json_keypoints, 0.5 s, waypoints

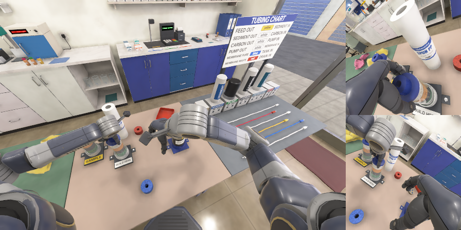R 358 61 1191, -9 16 -98, 85 52 1, 83, tips 15 -2 125, 23 96 125, 6 96 125, -10 40 66, -21 39 60. L 456 328 1049, 1 0 -100, -51 -86 0, 70, tips 15 -5 125, 23 -89 125, 6 -89 125, -10 -40 66, -22 -39 59. Base. Head 0 46. Camera 115 2 1593, 70 0 -72, 0 -100 0
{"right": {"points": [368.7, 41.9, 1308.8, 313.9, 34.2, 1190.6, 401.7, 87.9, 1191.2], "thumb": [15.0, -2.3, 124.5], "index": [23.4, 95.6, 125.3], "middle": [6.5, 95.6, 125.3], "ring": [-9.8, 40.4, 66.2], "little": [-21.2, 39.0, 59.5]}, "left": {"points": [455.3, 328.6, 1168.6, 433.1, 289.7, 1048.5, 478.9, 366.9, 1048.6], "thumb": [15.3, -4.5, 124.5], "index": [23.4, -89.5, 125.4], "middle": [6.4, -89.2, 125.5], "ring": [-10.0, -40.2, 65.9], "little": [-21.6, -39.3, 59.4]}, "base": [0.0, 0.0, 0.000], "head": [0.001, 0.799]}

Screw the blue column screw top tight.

{"right": {"points": [368.6, 41.9, 1309.0, 313.7, 34.1, 1190.7, 401.6, 87.9, 1191.3], "thumb": [15.1, -2.2, 124.5], "index": [23.3, 95.6, 125.3], "middle": [6.4, 95.8, 125.3], "ring": [-9.8, 40.4, 66.4], "little": [-20.8, 39.1, 58.9]}, "left": {"points": [455.2, 329.3, 1167.5, 422.7, 318.0, 1047.5, 488.1, 340.3, 1047.6], "thumb": [16.6, -35.8, 121.0], "index": [22.6, -74.4, 125.5], "middle": [6.2, -73.5, 123.4], "ring": [-10.0, -40.2, 63.4], "little": [-20.6, -39.3, 57.5]}, "base": [0.0, -0.1, 0.000]}
